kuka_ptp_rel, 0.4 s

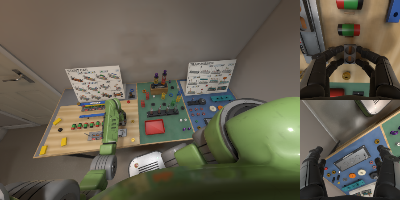R joints 85 -28 83 61 113 156 -19, 112 -566 178, 0 0 -100, 68 73 0, 126, tips 18 -74 147, 18 74 147, -18 74 147, -18 -74 147. L joints -14 -12 39 76 134 129 -42, 448 102 26, 0 0 -100, 98 -18 0, 28, tips 18 22 147, 18 -22 147, -18 -22 146, -18 22 146. Torso joints 778. Base. Camera 99 -22 791, 52 -16 -84, -29 -96 0

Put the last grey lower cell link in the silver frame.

L: PTP_REL {A1 -0.09, A2 -0.48, A3 1.30, A4 0.21, A5 -1.11, A6 1.72, A7 -1.02}
L: GRIP(9.7)
L: SET_thumb({thumb_x 0.0, thumb_y -11.4, thumb_z -4.6})
L: SET_index({index_x 0.0, index_y 16.1, index_z -6.5})
L: SET_middle({middle_x 0.0, middle_y 15.2, middle_z -5.5})
L: SET_ring({ring_x 0.0, ring_y -15.1, ring_z -5.6})
